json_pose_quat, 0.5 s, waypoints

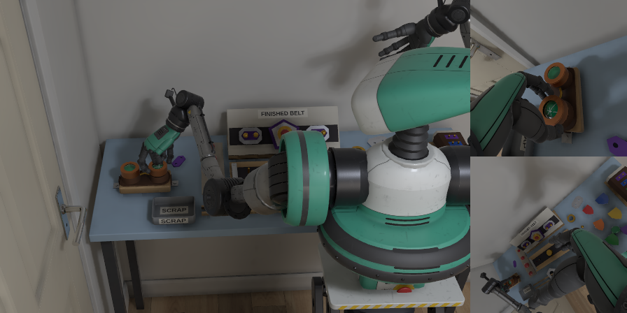R 441 -45 464, 10 91 -40, 57 -38 -73, 96, tips 15 -12 123, 21 106 124, 4 106 125, -13 107 122, -28 104 102. L 465 547 78, 0 1 -100, 46 -89 -1, 54, tips 16 -12 125, 25 -80 126, 7 -82 126, -10 -42 56, -22 -41 51. Base. Camera -868 374 1171, 78 -3 -63, -4 -100 0
{"right": {"position": [0.441, -0.045, 0.464], "rotation": [0.507, -0.807, -0.226, -0.201], "gripper": 0.096, "thumb": [0.015, -0.012, 0.123], "index": [0.021, 0.106, 0.124], "middle": [0.004, 0.106, 0.125], "ring": [-0.013, 0.107, 0.122], "little": [-0.028, 0.104, 0.102]}, "left": {"position": [0.465, 0.547, 0.078], "rotation": [0.004, -0.971, -0.238, -0.003], "gripper": 0.054, "thumb": [0.016, -0.012, 0.125], "index": [0.025, -0.080, 0.126], "middle": [0.007, -0.082, 0.126], "ring": [-0.010, -0.042, 0.056], "little": [-0.022, -0.041, 0.051]}, "base": [0.000, 0.000, 0.000]}

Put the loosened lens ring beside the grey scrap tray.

{"right": {"position": [0.441, -0.044, 0.465]}, "left": {"position": [0.465, 0.545, 0.077], "rotation": [0.005, -0.957, 0.289, -0.001], "gripper": 0.064, "thumb": [0.016, -0.008, 0.125], "index": [0.024, -0.086, 0.126], "middle": [0.007, -0.086, 0.125], "ring": [-0.010, -0.040, 0.062], "little": [-0.021, -0.040, 0.059]}}
